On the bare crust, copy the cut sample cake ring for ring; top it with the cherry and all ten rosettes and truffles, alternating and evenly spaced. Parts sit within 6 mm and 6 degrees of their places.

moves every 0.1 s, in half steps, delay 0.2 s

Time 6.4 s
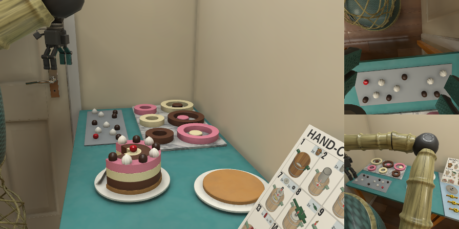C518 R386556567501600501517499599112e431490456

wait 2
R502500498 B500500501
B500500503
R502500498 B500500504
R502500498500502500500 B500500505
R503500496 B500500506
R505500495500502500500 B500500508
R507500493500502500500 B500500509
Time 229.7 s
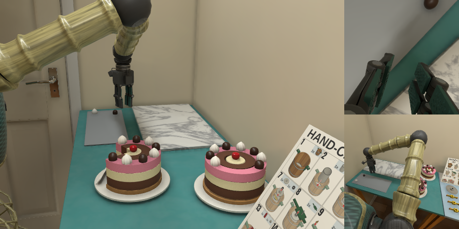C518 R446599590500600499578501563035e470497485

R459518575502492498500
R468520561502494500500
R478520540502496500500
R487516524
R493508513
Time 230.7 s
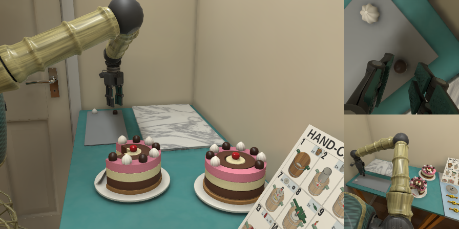C518 R433606613500600500572500569035e464503506

R503502496
R503502494
hold
hold
R500502502
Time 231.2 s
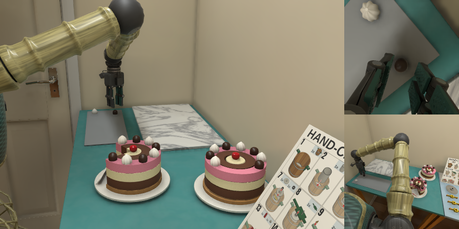C518 R434606612500600500572500569035e464503505

R498512500
R498526498
R498534500
R498534500
R500524500
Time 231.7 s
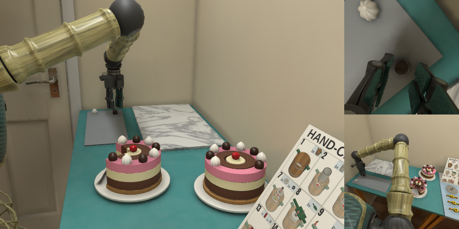C518 R433611612500600500572500569035e464505506

R500516500
R500508500
hold
hold
R500500500500500500485
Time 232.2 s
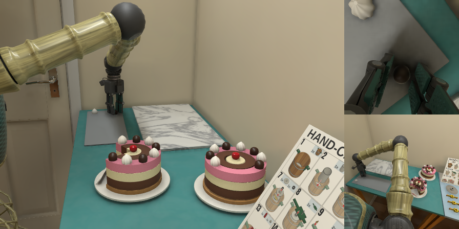C518 R433615612500600500572500569035e465507507

hold
hold
R498500500500500500495
hold
hold
R506498491
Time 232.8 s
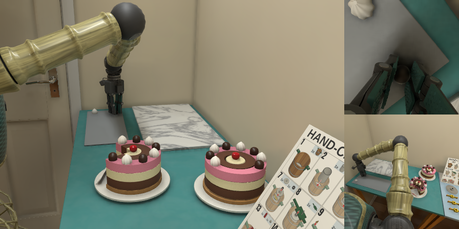C518 R433615612500600500572500569022e465507507

R515494476
R527488454
R540482430
R549480416500498500500
R553478408
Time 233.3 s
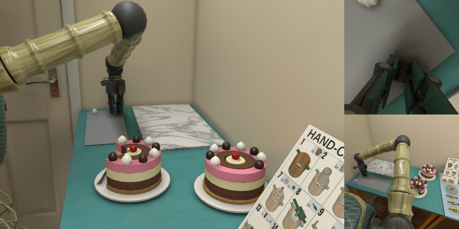C518 R438614604500600500572500569021e469505497

R553478406
R553478406
R555480407
R555478407
R555478407
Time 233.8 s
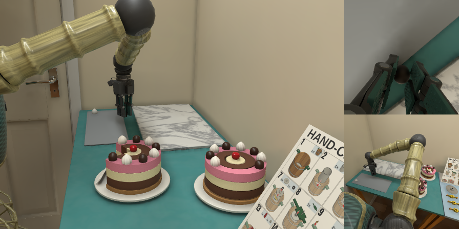C518 R452608579500600501571499570021e476501469

R555478407498498500500
R555478407
R553478406
R555478407
R555478407
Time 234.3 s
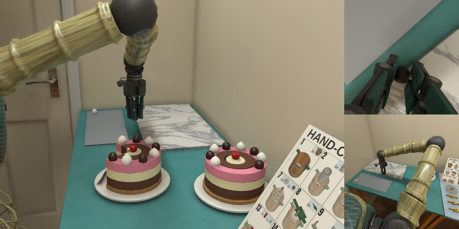C518 R467602554500600501571499571021e477500439

R555476407498498500500
R555478407
R555478407
R555478407
R555478405
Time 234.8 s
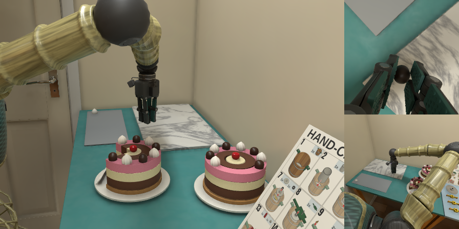C518 R482596528500600501570500571021e473504410

R555476405500498500500
R555478407
R555478407
R555478407
R555476407
